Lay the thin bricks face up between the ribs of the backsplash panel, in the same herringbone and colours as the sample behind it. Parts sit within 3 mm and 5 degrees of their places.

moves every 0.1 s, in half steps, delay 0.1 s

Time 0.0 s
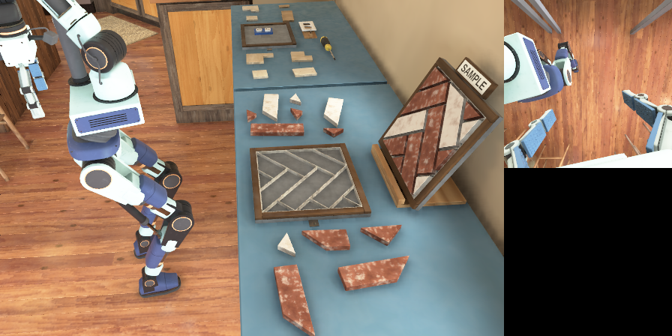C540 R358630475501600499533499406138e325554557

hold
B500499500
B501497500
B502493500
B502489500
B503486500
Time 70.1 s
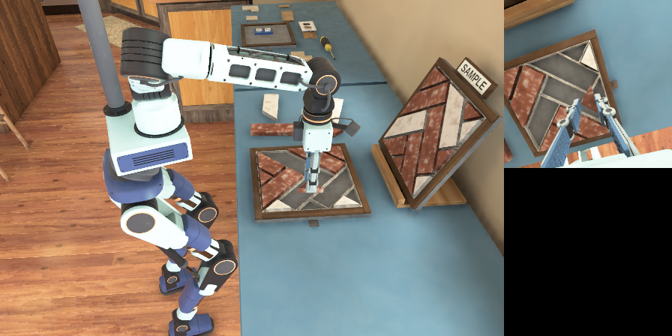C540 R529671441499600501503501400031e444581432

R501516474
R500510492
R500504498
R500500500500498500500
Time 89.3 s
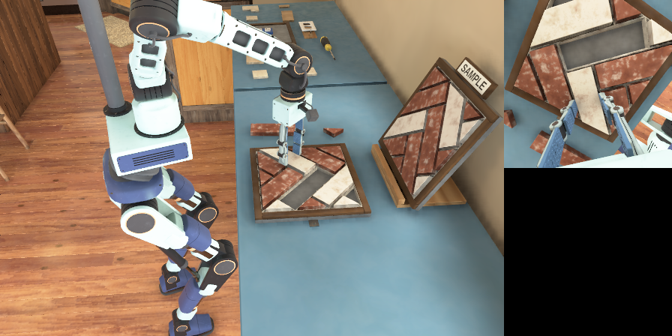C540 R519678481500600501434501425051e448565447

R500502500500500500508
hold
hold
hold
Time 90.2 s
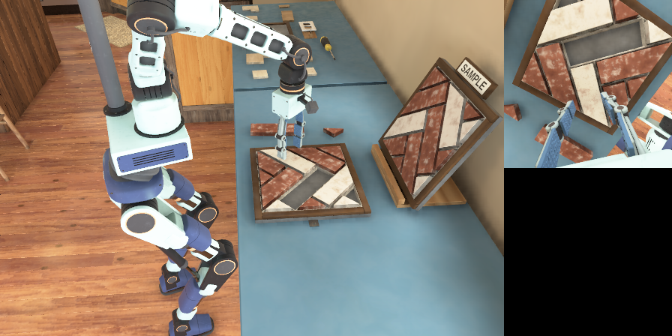C540 R518672484500600501435501424064e447563449

R486482611500454500500e533496524
R484494617500448500500e547502526
R486502615500446502500e557508527
R488508609500450502500e562512529
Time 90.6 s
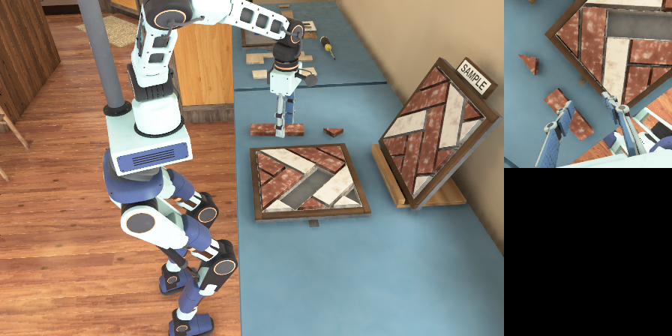C540 R515669507500600500466500406064e453562454

R491516589502460500500e555516525
R493522564502470500500e547516520
R496524538502482500500
R499522518502492500500
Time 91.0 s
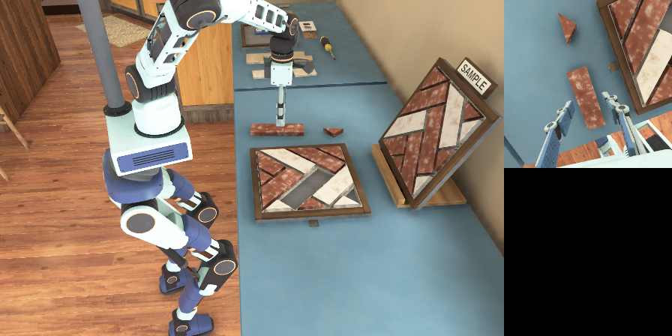C540 R513673525499600500493500400064e466564460

R498512504
R500504500
hold
hold
hold
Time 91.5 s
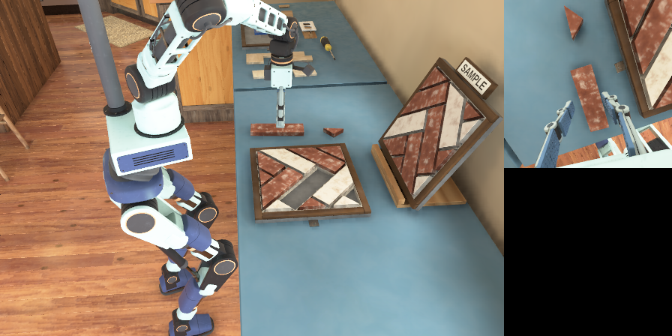C540 R513675526499600501495501400064e468566461

R492506496500498500500
R484512495500496500500
R486516495
R494516498500498500500
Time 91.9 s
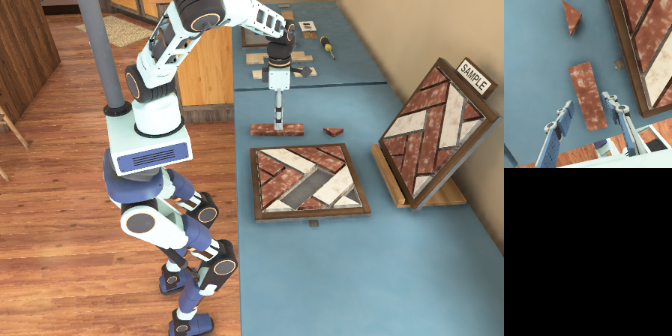C540 R511677525499600501497501400064e468566460

R498520500
R500522500
R500516498
R500508500
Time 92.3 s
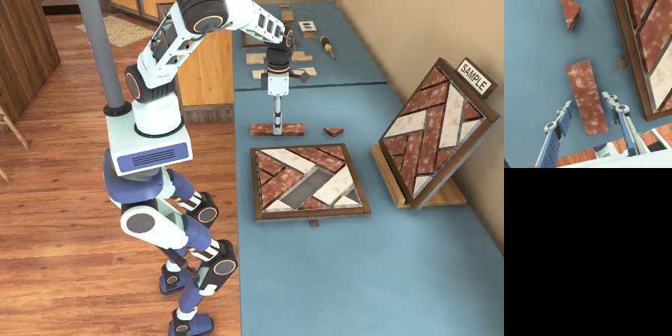C540 R511681525499600501497501400064e469567460

R500504500
hold
hold
R500500500500500500476
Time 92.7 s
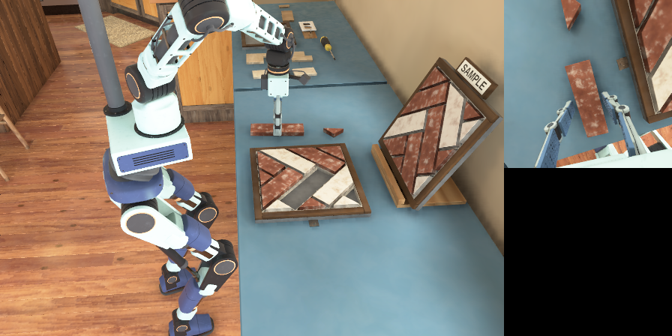C540 R511682525499600501497501400064e470567460

hold
hold
hold
hold
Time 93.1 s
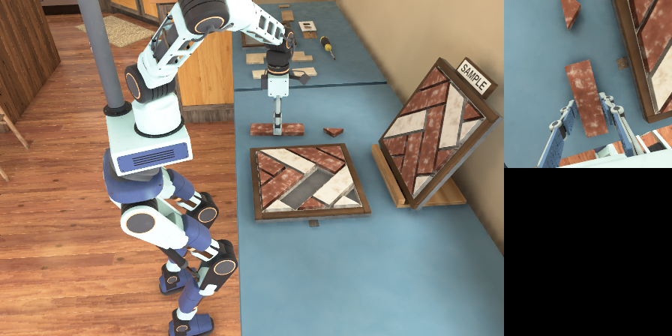C540 R510682525499600501497501400051e470567460

hold
hold
hold
R500480498
R502460492
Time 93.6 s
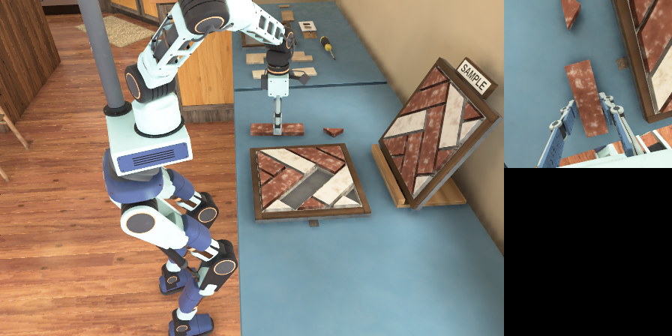C540 R510682525499600501497501400051e470567460

R508446464500492500500
R516446429500480500500e449506447
R523458399500468500500e448526427
R528476382500458500500
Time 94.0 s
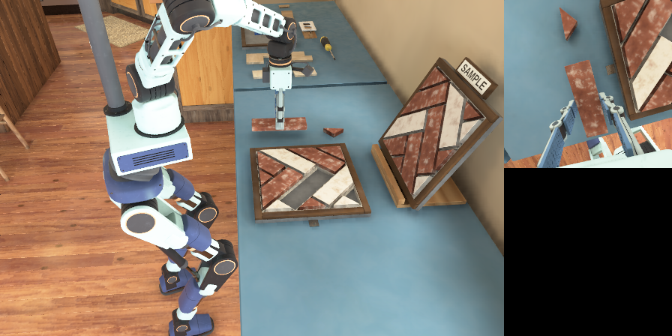C540 R512672517500600501504501400051e462566454

R532490376500454502500
R532496374498454502500
R532500374498452500500
R532500374498452498500e471550449
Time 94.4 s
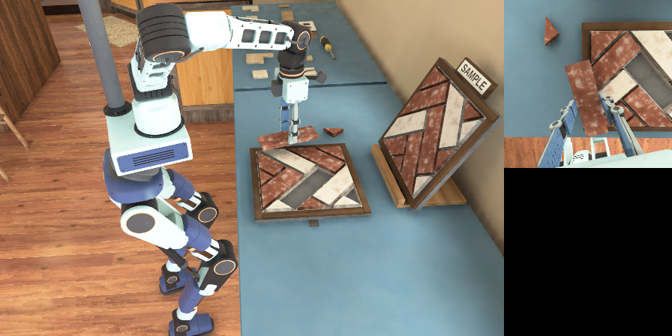C540 R519668491499600502536502407051e452575439

R532502376498454500500
R530504382498456500500
R527510400498464498500
R520512421498474498500
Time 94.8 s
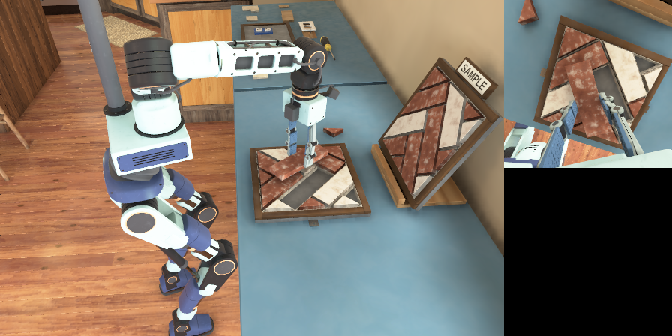C540 R525669465499600501566502425051e446585429

R513516449498486500500
R509516474498494500500
R506510492
hold
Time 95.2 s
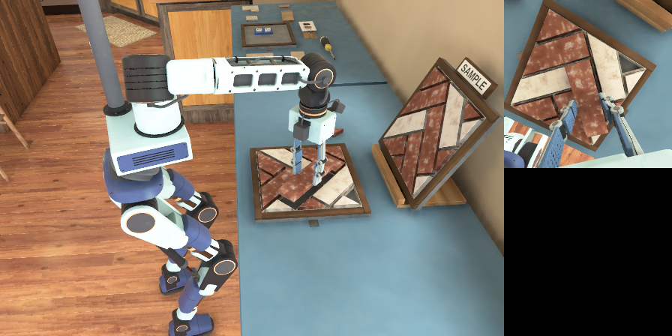C540 R528673452499600501575501434051e445590426

hold
R500498500
hold
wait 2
R500510502e502514494
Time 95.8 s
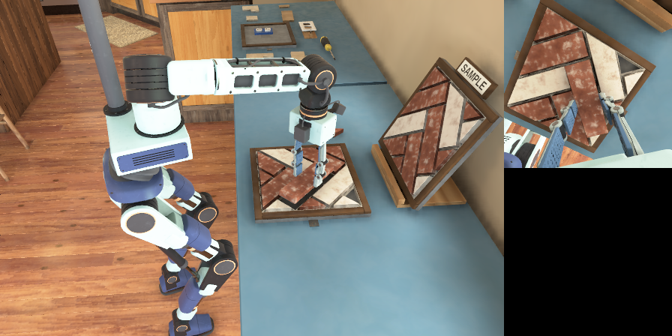C540 R529673452499600500575501434051e445590426

R502520502e502516494
R502520500500500498500
R500514500
R500510500
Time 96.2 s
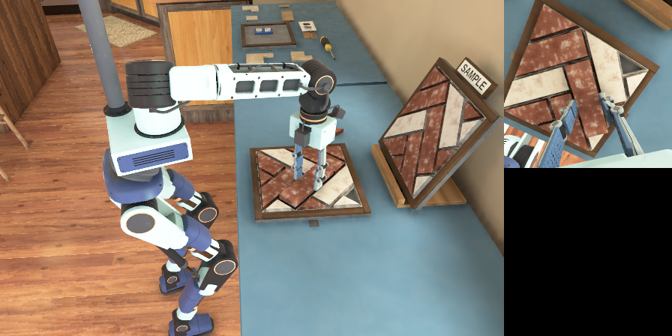C540 R529677452500600500575500434051e446592426

R502506500
hold
R500500500
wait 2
R500502500500500502510
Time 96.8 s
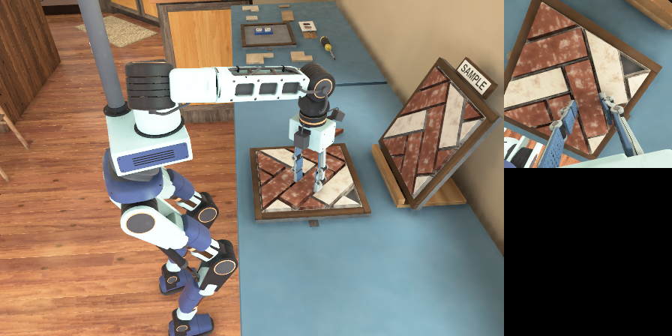C540 R529678452500600500575500434051e446593425

R500502500500500502508
R500502500500500500500
hold
hold
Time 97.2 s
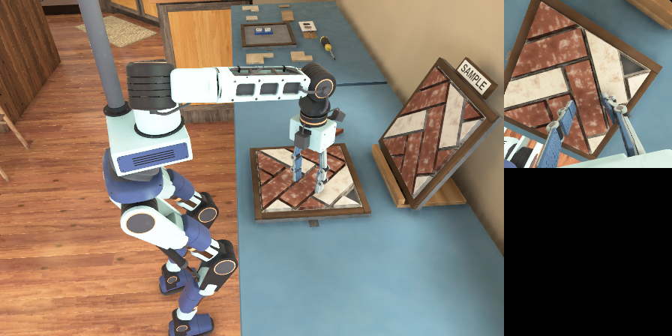C540 R529678452500600500575500434059e446593425

hold
hold
R502480508
R507460522500502500486
R521456555500512500500
